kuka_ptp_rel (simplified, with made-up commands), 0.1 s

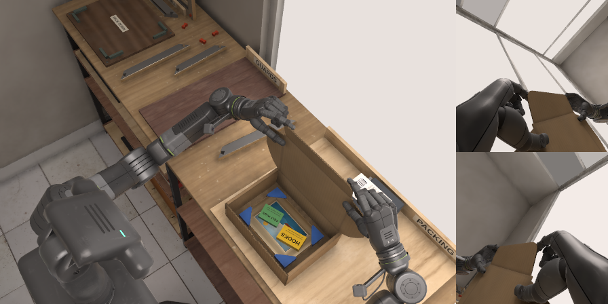R joints 45 20 -10 74 131 -66 -75, 557 -107 284, 22 95 -21, 1 21 98, 43, tips 19 8 125, 14 88 125, 6 44 74, -10 41 66, -22 39 59. L joints 45 24 -16 74 138 -64 -79, 556 111 284, 22 -95 -21, -1 21 -98, 44, tips 17 -7 124, 14 -89 125, 6 -43 74, -10 -40 66, -21 -39 59. Torso joints 309. Base. Camera 54 -307 1158, 34 44 -83, 79 -61 0

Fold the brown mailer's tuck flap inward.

R: PTP_REL {A1 0.17, A2 0.19, A3 0.01, A4 0.49, A5 -1.11, A6 -0.98, A7 -2.53}
R: GRIP(44.6)
L: PTP_REL {A1 0.29, A2 0.20, A3 -0.03, A4 0.42, A5 -1.26, A6 -1.12, A7 -2.34}
L: SET_thumb({thumb_x -1.0, thumb_y 0.5, thumb_z -0.1})
